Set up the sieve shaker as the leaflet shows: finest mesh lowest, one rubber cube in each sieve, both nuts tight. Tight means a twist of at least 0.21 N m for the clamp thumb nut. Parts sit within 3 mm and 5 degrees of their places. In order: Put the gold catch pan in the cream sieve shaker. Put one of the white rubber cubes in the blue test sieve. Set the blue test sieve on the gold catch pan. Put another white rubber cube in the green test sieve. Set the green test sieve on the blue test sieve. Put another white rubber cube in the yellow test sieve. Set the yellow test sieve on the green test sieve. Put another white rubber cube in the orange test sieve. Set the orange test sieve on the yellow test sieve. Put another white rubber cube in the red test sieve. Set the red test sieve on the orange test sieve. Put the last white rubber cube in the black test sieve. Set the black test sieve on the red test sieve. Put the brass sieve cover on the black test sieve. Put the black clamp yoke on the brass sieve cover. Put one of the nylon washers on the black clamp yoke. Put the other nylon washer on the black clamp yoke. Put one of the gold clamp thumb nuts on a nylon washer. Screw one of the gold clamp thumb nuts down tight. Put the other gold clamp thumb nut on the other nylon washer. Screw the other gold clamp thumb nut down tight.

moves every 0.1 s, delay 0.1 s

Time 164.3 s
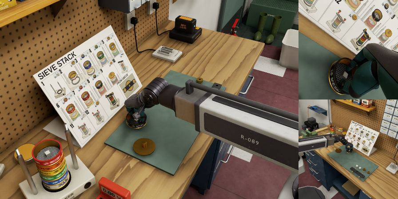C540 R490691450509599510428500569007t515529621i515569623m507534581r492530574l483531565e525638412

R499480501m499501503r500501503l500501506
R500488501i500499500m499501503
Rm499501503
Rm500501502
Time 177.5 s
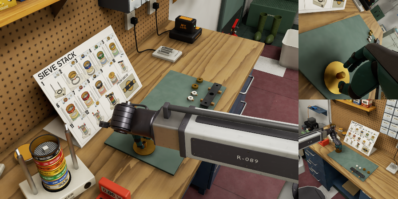C540 R498689418514599495536500593032t515524622i524571623m506571623r492531579l482532571e506636383

R500508502
hold
hold
Rt500502500i500499500m500497500
Rt500506500i500496500m500494500
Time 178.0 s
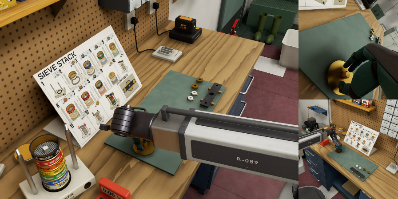C540 R498691418513599495536500593031t515525622i524571623m506570623r492531579l482532571e506638383

Rt500509500i500492500m500491500
Rt500511500i500490500m500494500
Rt500504500i500490499m500494500
Rt500504500i500495500m500495500
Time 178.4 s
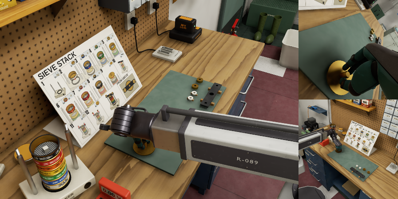C540 R498691418513599495536500593012t515534622i524561623m506562623r492531579l482532571e506638383

Rt500498500i500499500
Rt500504498m500498499r500500499l501500499
Rt501509496i499497499m500497497r500499496l501499497
Rt501511496i499496499m500496497l502499496
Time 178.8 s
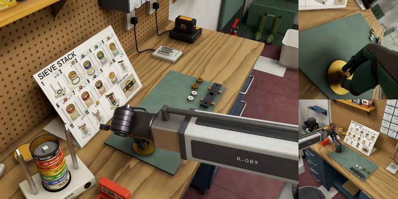C540 R498691418513599495536500593010t515535621i524560622m506559623r492531578l482532570e506638383

R500498501i499495499m499495498r500499496l502499496
R500491501r500499496l502500496
R500483501t500508498i499494499r500499496l501499496
R499479501r500499496l501499496
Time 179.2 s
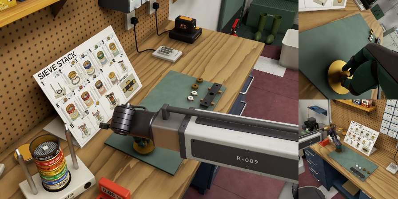C540 R498688418513599495536500593008t515536621i524560622m506557622r492530573l484531564e507635383

R499481501t501509497r500499496l501499496
R500488501t501511496i499494499r500499496
Rt501513495i499493498m500496498r500499496l500500498
Rm500495498r500499496l500500498
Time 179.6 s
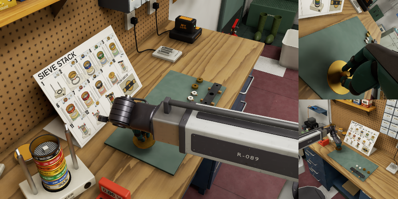C540 R498682418513599495536500593008t515536621i524560622m505557622r492529569l484530560e507630383

Rt502514495i499491498m500494498r500499496
R498499502l500501499
R492494505500498500500
R484488508500496500500
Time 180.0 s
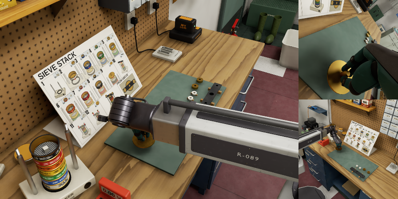C540 R496681419513599495535500594007t515536621i525559622m506557622r492528566l483531558e506630383

R472483513499493500500r499501498l500501499
R463479517499491500500
R457477519500489500500t501512496i498493498m500496498
R456475517501489500500r500501498
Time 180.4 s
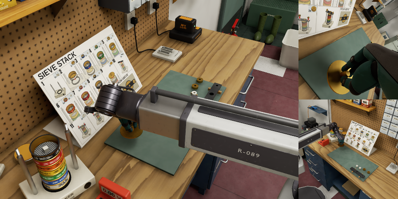C540 R485674424514599496526500597007t515536622i525559622m506557622r492528565l483531556e498625387

R457473511500488501500
R458471504500487501500
R459469495500485501500
R461467488500483501500
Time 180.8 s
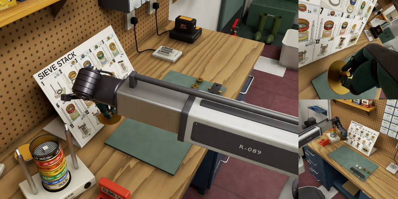C540 R466663428515599499508500600007t514536622i524559622m506557622r492529564l483532556e484615390

R465466482500483501500
R467466477500483501500
R468467474500483500500
R469467474500483500500
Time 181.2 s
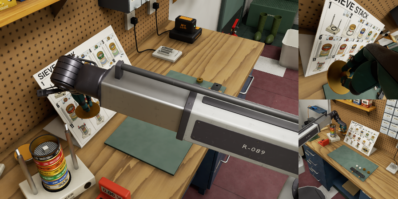C540 R450647418515599503480500598007t514536622i524559622m506557622r492529564l483532556e474601382

R470467474499484501500
R470468472499484501500
R473471467499484501500
R478476461500484500500
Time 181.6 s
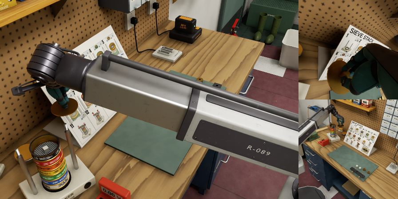C540 R438635407513599505460500592007t514536622i524559622m506557622r492529564l483532556e470592375

R485483455500485500500
R490491452499486501500
R494503454499488501500t503512496i498492498m501497499
R496514461499490500500
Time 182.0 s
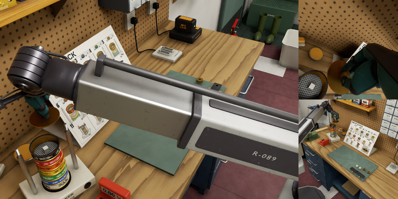C540 R431630386511599509440500580007t515536622i524559622m506557622r492529564l483532556e469586358

R498521476499494500500
R499521490
R501514499i498493498
Rt502511496
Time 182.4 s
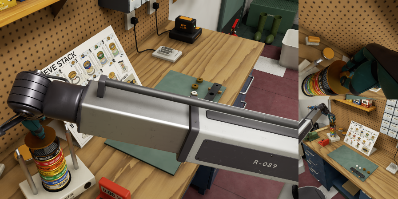C540 R431637379511599509436500577007t515536622i524559622m507557623r492529564l483532556e470592353

R500500502
Rt502512496
Rt502513495i498492498
hold
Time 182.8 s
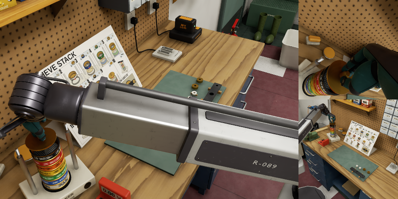C540 R431638379511599508436501577007t515536622i524559622m507557623r492529564l483532556e470593353

hold
R501499502t502514494i499491497
Rm499496498
Ri498490497
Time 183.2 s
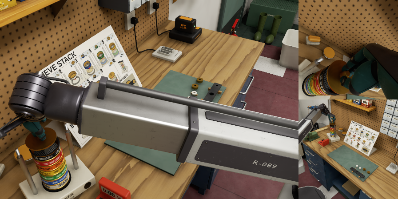C540 R431638379511599508436501577007t515537621i524560622m506557623r492529564l483532556e470593353

hold
hold
R501506501500499500500i498489497
R502511502
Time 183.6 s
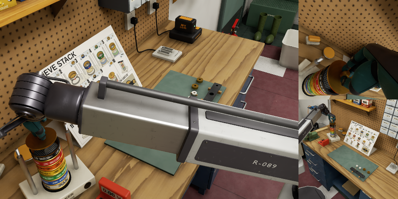C540 R431638379511599509436500577007t515537621i524560622m506557623r492529564l483532556e471593353

R502512502
R501510502
R500507501
R500505501
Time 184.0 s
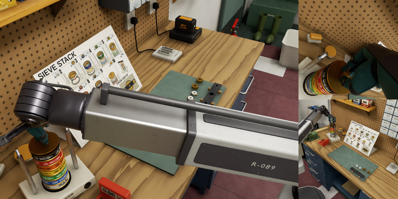C540 R432643379511599509435500576007t515536621i524559622m506557622r492529564l483532556e471597353

R500503501
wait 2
Rt501511496i499493498m500498499
Rt500504499i500498500m500499500
Rt500499500i500501500m500501500r500500501
Rr500500501
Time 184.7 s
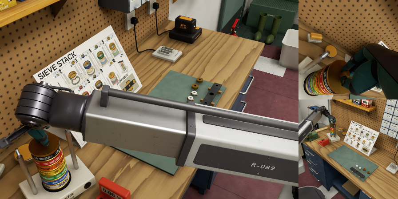C540 R432644379511599509435500576010t515534622i524560622m506558623r492529565l483531556e471598353

Rt500499500m500501500r500500499
Rt500499500i500501500m500501500r500500499
Rt500497500i500503501m500504500r499500500
Rt500493500i499507501m500509500r500500503l500500502
Rt500495500r500499506l500500508
Ri500504500r500501509l500500510
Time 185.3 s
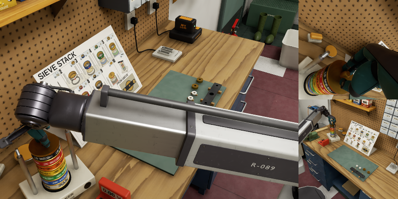C540 R431644379511599509435500576020t515530622i523565623m506564623r492529566l483531557e471598353

Rl500500505
Ri501500499m501500500l500501506
R500498501t500499500m501500500r500501503l500501506
R500489501t500495500i500504500m500504500l500500504
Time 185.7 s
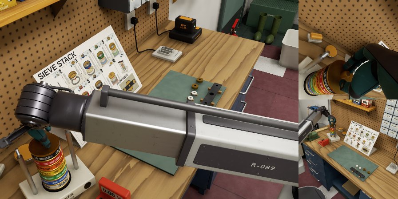C540 R431644379511599509435500576024t515528622i524567623m506567623r492530575l482532567e471598353

R500478501t500492500i500508500m500508500r499501502l500501502
R500473502t500490500i500510500m500510500r499501501l500501502
R501476502t500491500i500509500m500509500
R500485502
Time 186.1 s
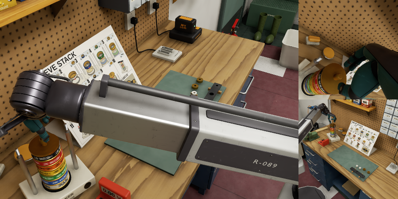C540 R431635379511599509435500576041t515520622i524576623m506576623r491531578l482532570e471592353

R500495501
hold
hold
R507500512500499500500
R514499525
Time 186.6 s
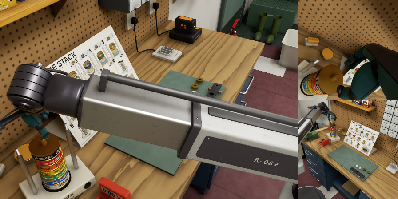C540 R432633379511599509435500576049t515516622i524580623m506580623r491531578l482532570e471588353

R522500537500498501500
R527501544499497501500
R531502547499497501500
R532504547499497501500
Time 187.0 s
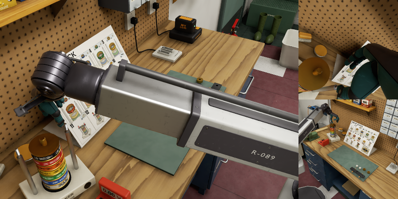C540 R442633395510599508433500574049t515516622i524580623m506580623r491531578l482532570e483589369

R534507546499497501500
R536509546499497501500
R536510544500497501500
R538512543500497501500
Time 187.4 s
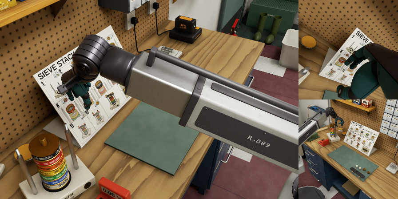C540 R456636413507599507429500571049t515516622i524580623m506580623r491531578l482532570e498592385

R539515541499498500500
R540517539499498500500
R540518538499497501500
R540518536499497501500
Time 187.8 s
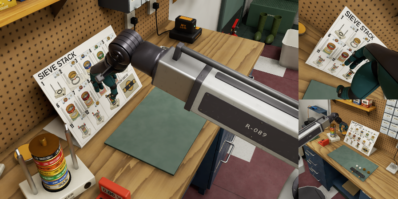C540 R470641428506600507427500568049t515516622i524580623m506580623r491531578l482532570e510597396

R540518537499497500500
R540519537500497500500
R540519536500498501500
R540519536499498501500
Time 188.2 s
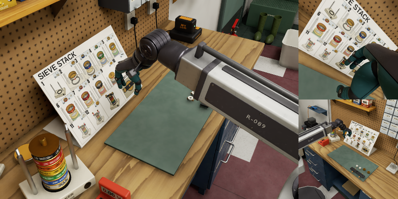C540 R489650444505600506423500564049t515516622i524580623m506580623r491531578l482532570e530605411

R540520537499497500500
R540519536499497500500
R541519535499497500500
R542519534500497501500
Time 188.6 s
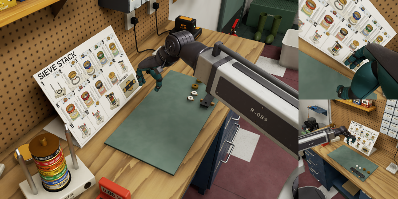C540 R504657457503600504421500561049t515516622i524580623m506580623r491531578l482532570e541610421

R543520532500498501500
R544519530499498500500
R545519528499497500500
R547520527499497500500
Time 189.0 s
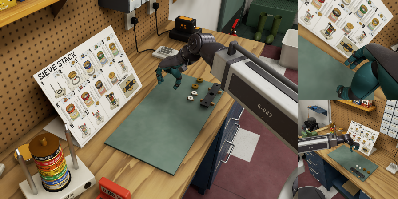C540 R525666472502600503418500558049t515516622i524580623m506580623r491531578l482532570e561618436

R548520524499497500500
R549519523499498500500
R549519520499498500500
R549519518499497500500
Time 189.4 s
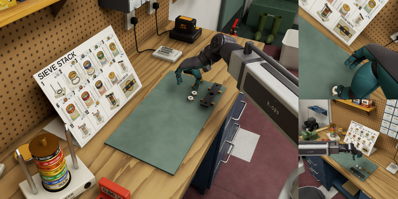C540 R543673481500600502416499555049t515516622i524580623m506580623r491531578l482532570e574623444

R549519517499497500500
R547517516499498500500
R538514513500498499500
R527510509500499499500
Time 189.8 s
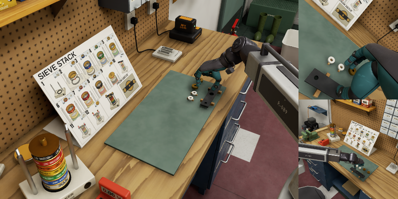C540 R566682488499600500414499551049t515516622i524580623m506580623r491531578l482532570e595631453

R514506505
hold
hold
R499500500
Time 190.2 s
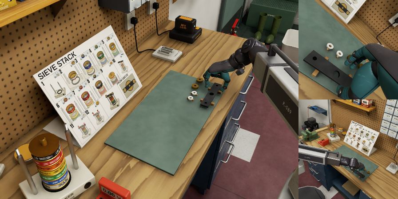C540 R571684490500600501414500550049t515516622i524580623m506580623r491531578l482532570e598632454

hold
hold
R498500500
R498500499
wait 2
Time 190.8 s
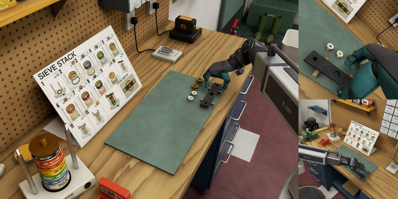C540 R571684489500600501414500551049t515516622i524580623m506580623r491531578l482532570e598632454

hold
R495509498
R492517496499500500500
R493520496
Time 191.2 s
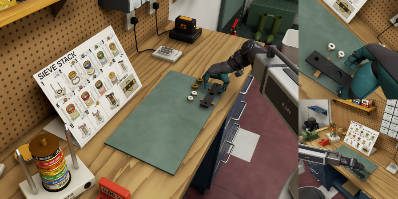C540 R570686489500600500414500551049t515516622i524580623m506580623r491531578l482532570e597633453

R496517498
R498511500
hold
hold
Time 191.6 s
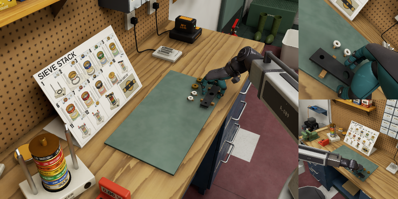C540 R569692488500600500414500551049t515516622i524580623m506580623r491531578l482532570e596639453

Rt500502500i500498500m500498500
R499500500t500506500i500494500m500495500
Rt500509500i500491500m500492500
Rt500510500i500490500m500490500
Rt500504500i500496500m500495500
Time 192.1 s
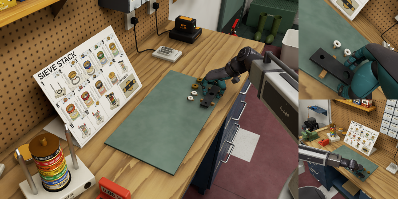C540 R569692488500600500414500551040t515521622i524574623m506575623r491531578l482532570e596639453

Rt500502500i500498500m500495500
Rt501504498i499497499m500498499l501500500
Rt501511497i499494499m500495498r500499496l501499497
Rt502517494i499491498m500492497l502499496
R499496500t502516495r500499496
R499491500t502517495i499491498m500491497r500499496l502500496
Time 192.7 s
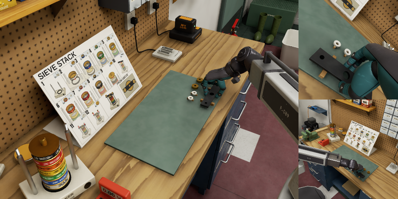C540 R569692488500600500414500551029t515525621i524570623m506570622r491531575l483531567e596638453

R499485501r500499496l501499496
R499482501i499491499r500499496l501499496
R499482501r500499496l501499496
R499485500r500499496l501500497
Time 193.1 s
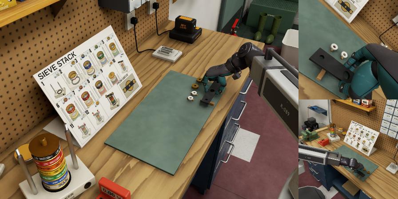C540 R569686488500600500414500551029t515525621i524569623m507570622r491529572l483530562e596633453

R499490501r500499496l500500497
Rr500499496
Rr500500496l500501498
hold
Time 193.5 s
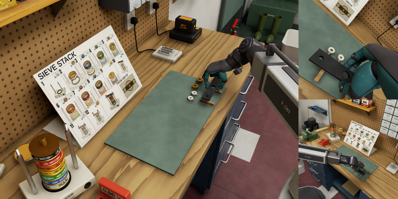C540 R569683488500600500414500551029t515525621i524569623m507570622r492528567l483531557e596631453

R498499499r500500497
R491492496
R483483492500501500500r500500497
R473474488500502500500
R466468484500503500500
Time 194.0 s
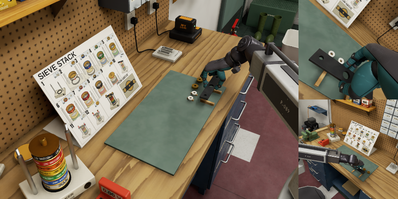C540 R566679486500600500414500551029t515525621i524569623m507570622r492528565l483531557e593628451

R463465483
R462465482499502500500
R461465481499503501500
R461465479500503501500
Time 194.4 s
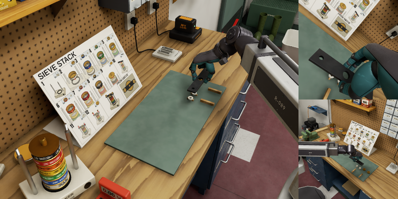C540 R549663478500600499416501555029t515525621i524569623m507570622r492528565l483531556e578613441

R462467477500503501500
R462469475
R462470473499502500500
R462472471499503500500
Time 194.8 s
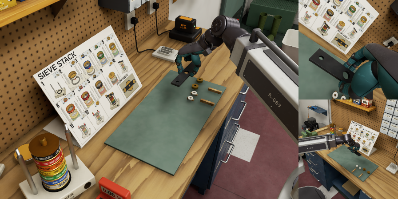C540 R535651470500600500418500557029t515525621i524569623m507570622r492528565l483531556e568605434

R462474469500503501500
R463475467500502501500
R464476467499502501500
R463476466499502501500
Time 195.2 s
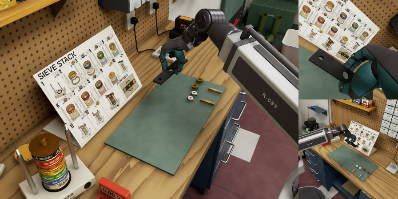C540 R517639455499600499421500561029t515525621i524569623m507570622r492528565l483531556e552594419

R463477466499502501500
R464477466499503500500
R463478466
R462480466500502501500
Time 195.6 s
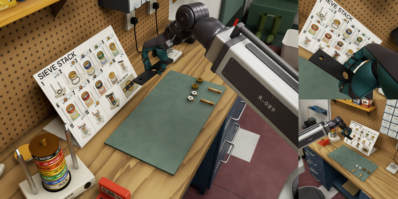C540 R502629440499600499423500564029t515525621i524569623m507570622r492528565l483531556e540586407

R461485466500503501500
R460488465499503501500
R459493464499502500500
R459497465499502500500
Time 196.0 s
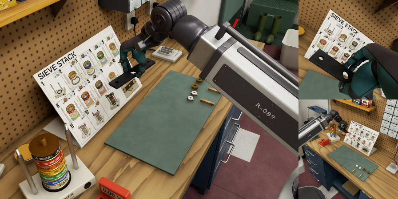C540 R486623425499600499426500567029t515525621i524569623m507570622r492528565l483531556e525582395

R459502465499503501500
R459505465499503501500
R458507465500503501500
R458508466500503501500
